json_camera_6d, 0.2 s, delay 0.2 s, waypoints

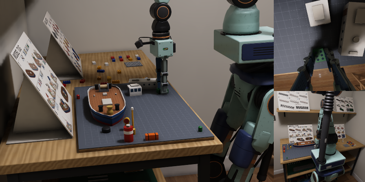R 94 -16 1708, 4 96 28, -27 -26 93, 30. Base. Camera 1321, -4 -96 -28
{"arm": {"position": [0.094, -0.016, 1.708], "rotation": [-0.961, 0.112, -0.253, -0.274, -0.260, 0.926], "gripper": 0.030}, "base": [0.000, 0.000, 0.000]}

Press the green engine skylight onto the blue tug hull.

{"arm": {"position": [0.075, -0.039, 1.692], "rotation": [-0.920, 0.144, -0.363, -0.389, -0.244, 0.888], "gripper": 0.000}, "base": [0.000, 0.000, 0.000]}
